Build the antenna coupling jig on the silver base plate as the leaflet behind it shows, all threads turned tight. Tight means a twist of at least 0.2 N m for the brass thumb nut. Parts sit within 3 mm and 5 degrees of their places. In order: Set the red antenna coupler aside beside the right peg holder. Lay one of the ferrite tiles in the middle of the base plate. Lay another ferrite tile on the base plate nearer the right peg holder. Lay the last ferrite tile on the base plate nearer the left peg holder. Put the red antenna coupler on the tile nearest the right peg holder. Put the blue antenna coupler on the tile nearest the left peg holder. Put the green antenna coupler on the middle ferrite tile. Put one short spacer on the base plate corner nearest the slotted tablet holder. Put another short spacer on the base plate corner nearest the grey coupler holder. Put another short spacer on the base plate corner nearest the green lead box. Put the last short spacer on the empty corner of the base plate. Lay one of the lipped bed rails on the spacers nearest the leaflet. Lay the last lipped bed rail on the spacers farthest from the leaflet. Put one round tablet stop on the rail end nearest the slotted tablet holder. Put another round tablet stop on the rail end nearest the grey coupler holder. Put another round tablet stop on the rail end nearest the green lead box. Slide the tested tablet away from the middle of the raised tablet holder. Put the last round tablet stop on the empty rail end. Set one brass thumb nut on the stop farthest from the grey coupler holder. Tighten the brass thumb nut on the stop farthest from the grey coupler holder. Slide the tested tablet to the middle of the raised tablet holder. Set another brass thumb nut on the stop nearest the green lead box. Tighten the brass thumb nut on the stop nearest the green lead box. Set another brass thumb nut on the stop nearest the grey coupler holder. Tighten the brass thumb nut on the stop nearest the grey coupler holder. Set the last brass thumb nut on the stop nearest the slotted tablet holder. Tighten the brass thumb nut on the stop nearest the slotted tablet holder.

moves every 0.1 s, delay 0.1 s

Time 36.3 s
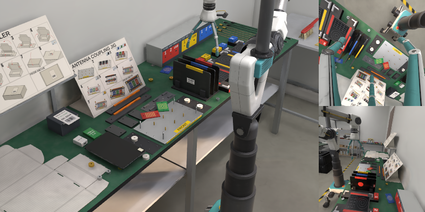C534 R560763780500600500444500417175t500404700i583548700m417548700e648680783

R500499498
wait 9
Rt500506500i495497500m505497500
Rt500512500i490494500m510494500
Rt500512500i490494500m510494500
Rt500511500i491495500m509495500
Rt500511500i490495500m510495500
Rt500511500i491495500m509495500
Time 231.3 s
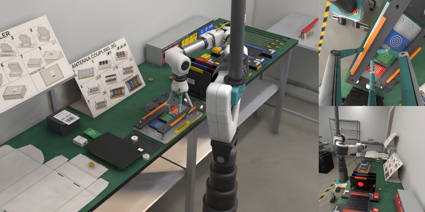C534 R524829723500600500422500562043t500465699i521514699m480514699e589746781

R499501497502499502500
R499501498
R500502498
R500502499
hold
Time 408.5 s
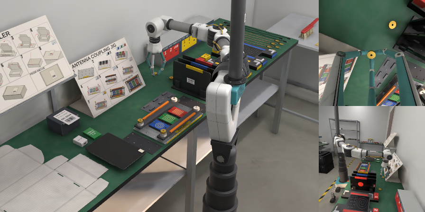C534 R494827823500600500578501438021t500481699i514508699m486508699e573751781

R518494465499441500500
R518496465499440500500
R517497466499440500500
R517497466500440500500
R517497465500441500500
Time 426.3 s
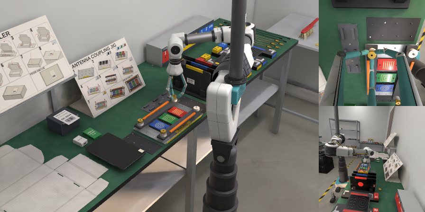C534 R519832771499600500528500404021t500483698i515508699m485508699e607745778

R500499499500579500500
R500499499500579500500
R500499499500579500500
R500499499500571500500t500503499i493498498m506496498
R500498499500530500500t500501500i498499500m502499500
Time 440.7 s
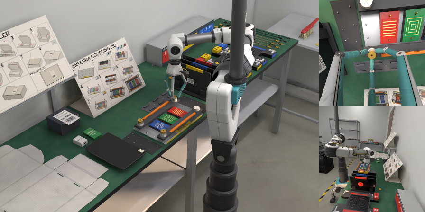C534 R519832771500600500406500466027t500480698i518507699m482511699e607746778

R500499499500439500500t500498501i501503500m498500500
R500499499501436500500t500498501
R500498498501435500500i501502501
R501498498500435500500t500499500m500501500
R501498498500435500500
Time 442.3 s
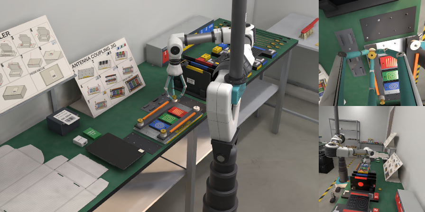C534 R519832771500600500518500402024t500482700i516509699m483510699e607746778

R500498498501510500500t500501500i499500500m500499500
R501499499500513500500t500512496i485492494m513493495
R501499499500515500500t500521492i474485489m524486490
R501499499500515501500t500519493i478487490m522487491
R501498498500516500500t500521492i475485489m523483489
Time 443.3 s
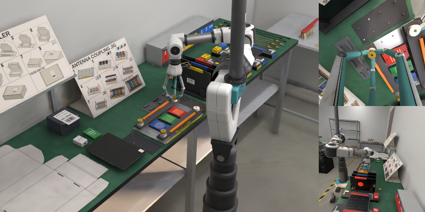C534 R519832771500600500482500402019t500484699i515507699m489511698e607747778

R502498498500516500500m528472483
R502498498500516500500
R502498498500516500500
R501498498500516500500i462483482m527471483
R501498498500516500500
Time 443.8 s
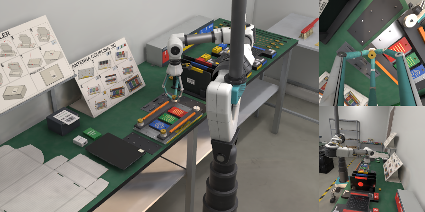C534 R519832771500600500461500408019t500484699i515506699m489511698e607746778

R501498498500516500500i461484482m526469483
R502498498500516500500
hold
Ri461485481m525468482
R502498497500503499500
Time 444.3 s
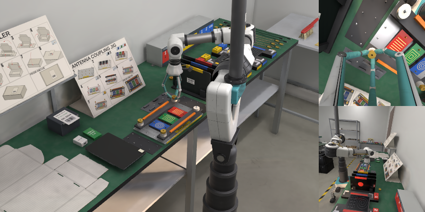C534 R519832772499600500445500417019t500484699i515506699m488509698e607746778

R501498497m532483484
Ri461482481m533486485
Ri462481481m534487485
R501498498500500500500
Ri462481481m535487484
hold
Ri462480481m535488484
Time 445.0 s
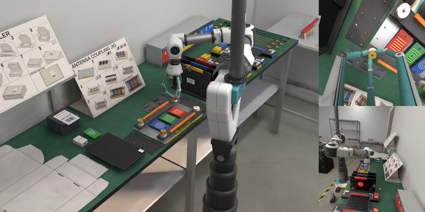C534 R519832772500600500443500418018t500486698i515508699m485502698e607747778

Rt500516494i476488490m522492491
Rt500503499i496498499m504498499
Rt500499500i500501500m499500500
Rt500499500i501501500m499500500
Rt500499500i501501500m499501500
Rt500499500
R501496499t500496500i504502500m497503500
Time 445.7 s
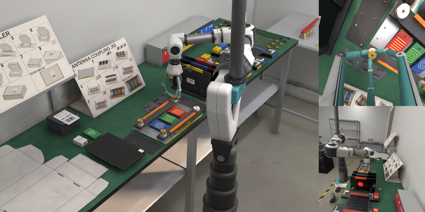C534 R519832772500600500443500418024t500483698i517510699m482503698e607747778

R502488500500499500500t500493500m497506500
R502477503500495501500t500494501i503502500m497507501
R502464509500488501500t500497501m499505501
R499456520500480500500
R491454538500472500500m500501500
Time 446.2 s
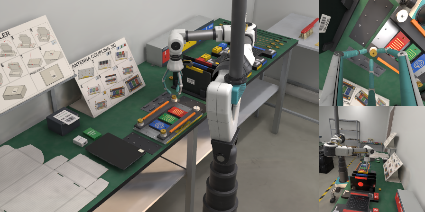C534 R520823775499600500452500412035t500476699i521512700m479511699e609744778

R482460553500467500500
R473471565500464500500m500501500
R469481572501463500500
R467490575501462500500
R469495577501462500500
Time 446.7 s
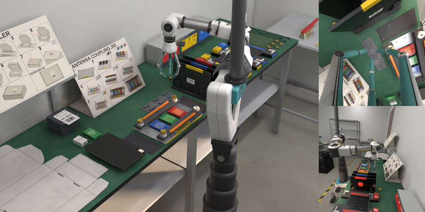C534 R511812797500600499494499400036t500476699i521512700m479512699e600748780

R475498578501462500500
R487500579502462500500
R504500578502462501500
R521506571502462501500
R533518558502465501500
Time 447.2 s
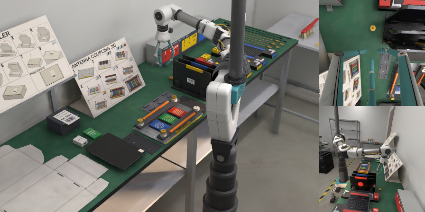C534 R505812830499600498546499411036t500476699i521512700m479512699e580752781

R535530540502468500500
R529536522502473500500
R520535508502479500500
R512529499502484500500
R507522496501489500500
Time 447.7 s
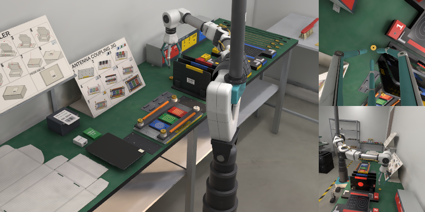C534 R516824843500600499577500436036t500476699i521512700m479512699e581753781

R505515496501493500500
R504510497500496500500
R502505497
R501503497
hold
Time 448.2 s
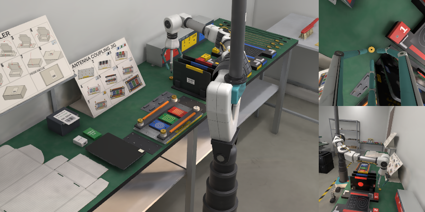C534 R518830843500600500582500443036t500476699i521512700m479512699e584755781

hold
R501498498
R501498498
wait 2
R501505498
R500513498
R500521498501499500500
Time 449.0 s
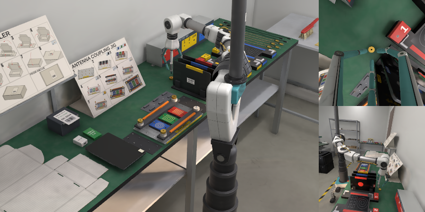C534 R518831842500600500582500443036t500476699i521512700m479512699e584755781

R500525498
R501525498
R501522498
R500517498
R500512498
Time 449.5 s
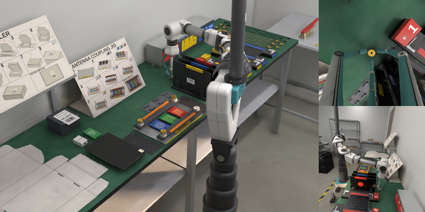C534 R518841842500600500583500444036t500476699i521512700m479512699e583759780

R500506498
hold
hold
Rt500502500i497499500m502499500
Rt500504500i496497500m504498500
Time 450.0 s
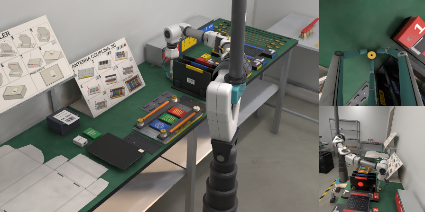C534 R517844842500600500583500444035t500476699i521512700m479512699e582760780

Rt500504500i496497500m504498500
Rt500504500i496497500m504498500
Rt500504500i496498500m504498500
Rt500504500i495498500m504498500
Rt500499500i500500499m504498500
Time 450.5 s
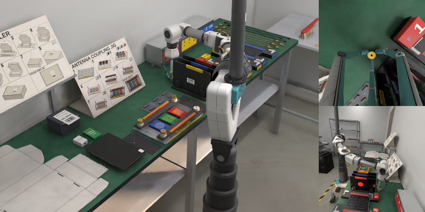C534 R517844842500600500583500444023t500481700i516509700m484509700e582760780

Rt500503499i495497498m505497498
Rt500507497i490494496m509495496
Rt500506498i493496498m504497498
Rt500505499
Rm505497498
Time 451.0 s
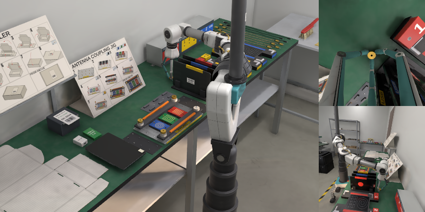C534 R518844842500600500583500444022t500482699i515509699m485509699e582760780

Rt500504499
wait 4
R501497498
hold
hold
hold
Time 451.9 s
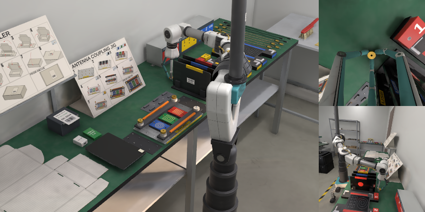C534 R518844842500600500583500444022t500482699i515509699m485509699e583760780

hold
R499491498
R497483498
R491472493
R482465485
R470462472
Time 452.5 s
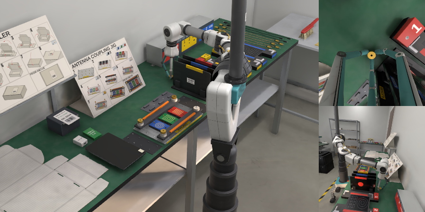C534 R517840842500600500583500444022t500482699i515509699m485509699e582759780

R462463461
R463468451500499500500
R471474447500497500500
R484482452500489500500
R496488459499479500500t500505499i493495498m507496498
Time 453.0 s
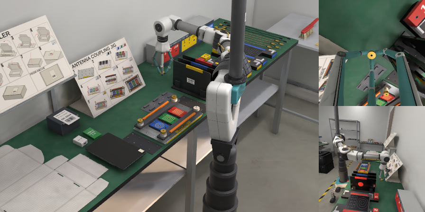C534 R502826825500600501584501446022t500482699i515509699m485509699e582756781

R506492461499467500500i494495498m506497498
R514494458499456500500t500504499m505497498
R522495454499448500500i494496498
R528496452499444500500m505497499
R531497452499442500500
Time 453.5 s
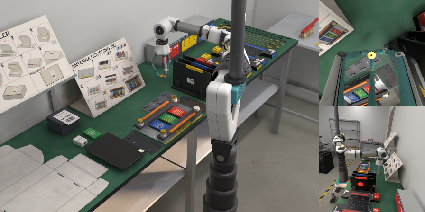C534 R505824810500600501599500488022t500482699i515508699m485509699e590754781

R533497453499441500500t500506498i492495497m507496498
R534497453499441500500t500507498m508495497
R534497453499441500500
R534498452499441499500
R534498452499441499500i491495497
